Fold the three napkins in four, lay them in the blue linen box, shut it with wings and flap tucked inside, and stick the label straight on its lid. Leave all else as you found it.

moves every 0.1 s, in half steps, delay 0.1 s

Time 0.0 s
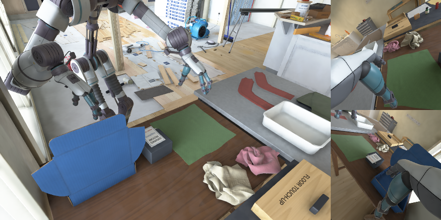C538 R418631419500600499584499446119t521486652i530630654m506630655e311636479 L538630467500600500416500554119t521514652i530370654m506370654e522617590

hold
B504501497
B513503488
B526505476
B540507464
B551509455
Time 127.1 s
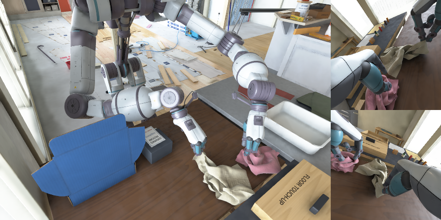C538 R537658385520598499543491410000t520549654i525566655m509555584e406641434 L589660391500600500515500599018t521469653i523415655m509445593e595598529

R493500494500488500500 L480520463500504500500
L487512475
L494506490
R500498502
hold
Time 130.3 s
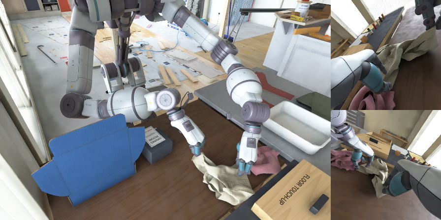C538 R535657384520598501549491413000t520549654i525566655m509555584e403639432 L583677379500600500518500598017t521469653i523416655m509445593e584604515

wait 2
Li499498500
hold
Li499497501
hold
Lt500499501i499499501
Lt500496500i500503500
L500508500t500495500i500505500
Lt500494500
Lt500495500i501506500
Lt500496500i501506500
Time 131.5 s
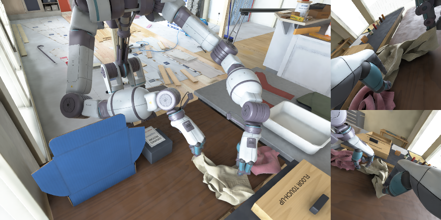C538 R535658384520598501549491413000t520549654i525566655m509555584e403639432 L583677378500600499518501598012t521464653i523418655m509445593e584604515

Lt500495500i501507500
L501510504i501508500
Lt500496500i501508499
Lt500495500i501510499
Lt500495500i501509499
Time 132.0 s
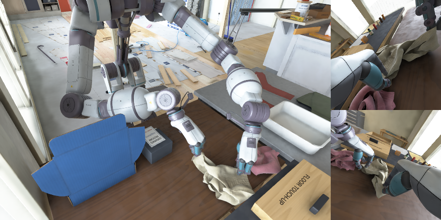C538 R535657384520598501549491413000t520549654i525566655m509555584e403639432 L583676378500600499518501598003t521458653i523424656m509445593e584604515

Lt500495500i501508499
Lt500495500i501508499
Lt500495500i501508499
L501508504t500495500i501508499
Lt500494499i501508498
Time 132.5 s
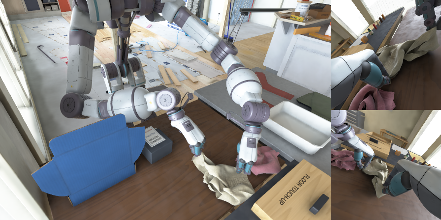C538 R535658384520598501549491413000t520549654i525566655m509555584e403639432 L583677378500600499518501598000t522452654i524431656m509445593e584604515

L500508502t500495498i501506498
L500510502t501492497i502510497m500500498
Lt501488496i503514496m500501496
Li502513496
Lm500500496
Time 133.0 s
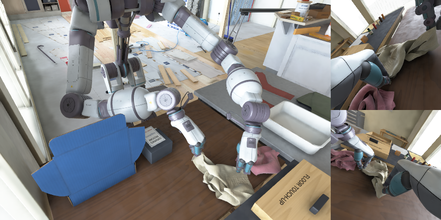C538 R535657384520598501549491413000t520549654i525566655m509555584e403639432 L583677378500600500518500598000t522452654i525434656m509445591e584604515

Lm500500496
Lm500500496
Lm500500496
Lm500500496
Lm500500496
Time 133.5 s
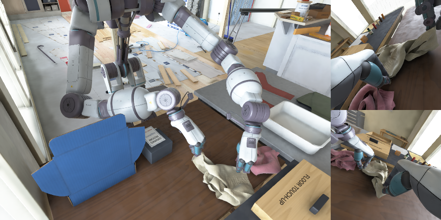C538 R535657384520598501549491413000t520549654i525566655m509555584e403639432 L583677379500600500518500598000t521452654i525433656m509446585e584604515

Lm500500496
hold
Lm500499498
Lm500498498
hold
hold
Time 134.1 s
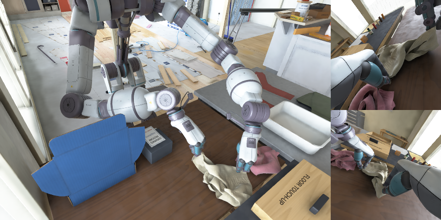C538 R535657384520598501549491413000t520549654i525566655m509555584e403639432 L583677379500600500518500598000t521452654i525433656m509444579e584604515

R504500501500498500500 L502494502
Re499494494 L502478502
R505496503498498500500 L501462504500498500500
R503494503498498500500 L499458506
R503494505498496500500 L498460508
R503492503 L498460508500498502500
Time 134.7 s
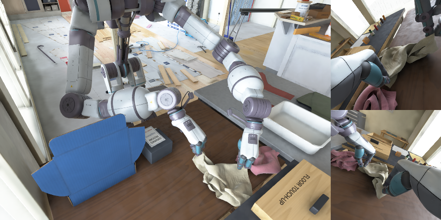C538 R536657384520598500550490414000t520549654i525566655m509555584e403638432 L583671380500600500517500598000t521452654i525433656m509444578e587602517

R504490501498498500500 L500458510497494503500
R502488502496498499500 L500458516493486503500
R502482502494496499500 L499456524491482502500
R501476504494496499500 L499454533489482502500e529492554
R502472502494496499500 L499454539489482504500e530492560
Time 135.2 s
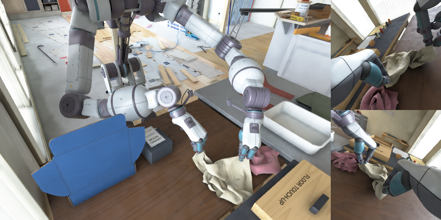C538 R537654385520598498552488416000t520549654i525566655m509555584e403638431 L583660383499600496510504599000t522452654i525433656m509444578e592600524

R502470502494496499500 L501456541491480504500
R502468502494496499500 L500460545491478504500
R502464502494496499500 L500456547489478504500
R502462502492496498500 L501456551489480504500
R502462502492496498500 L499454549489480504500
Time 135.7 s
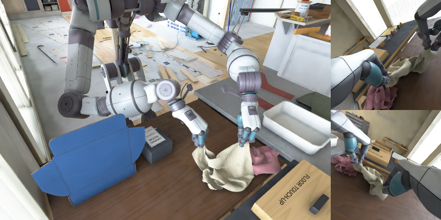C538 R537646385522597494555483418000t520549654i525565655m509555584e403636429 L583649393498599487492513599000t522452654i525434656m509444578e598600540

R503464503494496499500 L500458547491480502500
R503464503494498499500 L499458543492480500500
R503466505494498499500 L499460541492480498500
R501466506494498499500e499490487 L497462540492482498500
R501468506494498499500e499488487 L499464539494482499500
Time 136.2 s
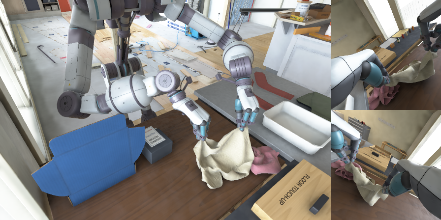C538 R538636386523597489557477421000t519549654i525565655m509555584e403634427 L583637404500597478474521594000t522452654i525434656m509444578e601601554

R500468508494498499500 L499466539494482499500
R500470508494498499500 L498468534494484501500
R501472506496498499500 L498472534494486499500e506494530
R501472506496498499500 L499472533496486499500
R501472506496498499500 L499474533496486499500
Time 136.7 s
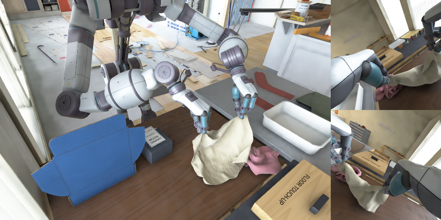C538 R538628387525596484558472423000t519549654i525565655m509555584e404631425 L583629414504596472461527588000t522452654i525434656m509444578e602601563

R500474508494498499500 L499478531496486499500
R501476506 L500478529496488499500
R501484504 L498484518
L501494506498498500500
hold
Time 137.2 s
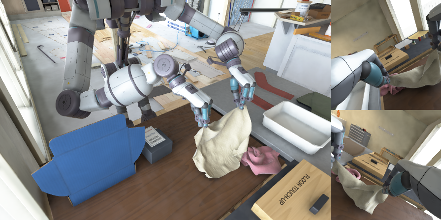C538 R538622389526595481559469425000t519549654i525565655m509555584e405630423 L583623421508595469453531583000t522452654i525434656m509444578e603600568

L500502498
hold
hold
hold
hold
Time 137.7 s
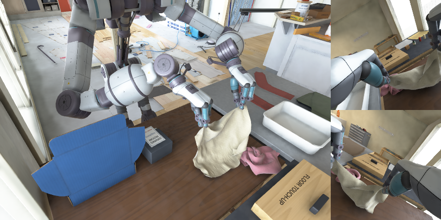C538 R538622389526595482559470425000t519549654i525565655m509555584e405630423 L583623420508595469453531582000t522452654i525434656m509444578e602600568

hold
hold
hold
hold
hold
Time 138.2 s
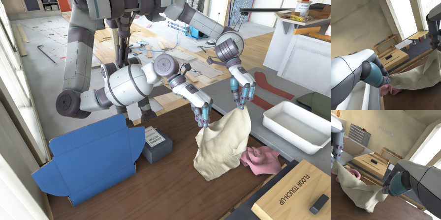C538 R538622389526595482559470425000t519549654i525565655m509555584e405630423 L583623420508595469453531582000t522452654i525434656m509444578e602600568

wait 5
R495488503496502499500 L503488503498500498500
R491476504493504496500 L505474505495500497500
R488466508489506495500 L506462508493502494500
R486464509487506495500 L505462507491502494500
R483458511485506493500 L507458506490502492500
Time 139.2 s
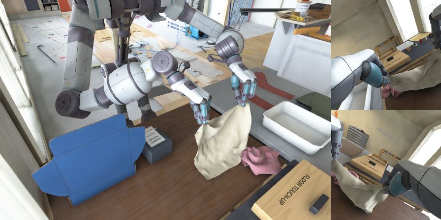C538 R537618389527594477556465425000t519549654i525565655m509555584e404630423 L584619421510594466454534582000t522452654i525434656m509444578e603599570

R481454512485508493500e488498497 L507454506490502492500e509484516
R479450514483510492500e493498496 L505446505488502491500e509480516
R476446517481510492500i501493498e494498499 L505442503486504489500
R474446523481512492500e499504504 L504442501486508489500
R475444527481514492500t502510497i501492497m500500499e508504502 L502442498486512491500
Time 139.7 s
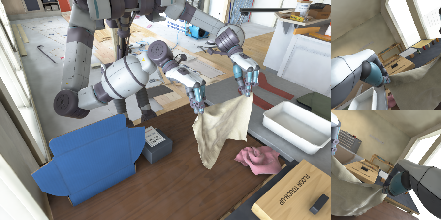C538 R532606392531587462548452427000t520549654i525565655m509555584e402630423 L586607422516589457459546579000t522452654i525434655m509444578e605596574

R477446530481516492500i501491497m500500498 L505446497485516493500
R477452530481516494500t503511497i502490497m500500497 L504452493487520493500
R477456530482516496500t503512496i502488496m500500497 L505454489489520493500
R477460530484516497500m500501497 L503458486489520493500
R479466528486514497500i502488496 L501466486489516493500
